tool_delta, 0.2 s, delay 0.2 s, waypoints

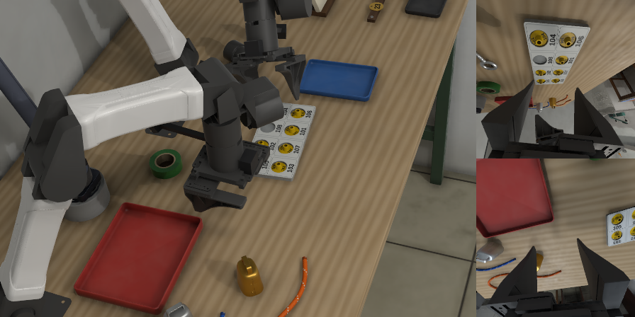R -169 976 895, -4 100 3, 38 -1 92, 75. L -43 997 1146, 1 84 -55, 92 -22 -31, 75. Camera 1083, -8 71 70, 99 12 0

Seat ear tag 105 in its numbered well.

R500500500 L522507479493503488500
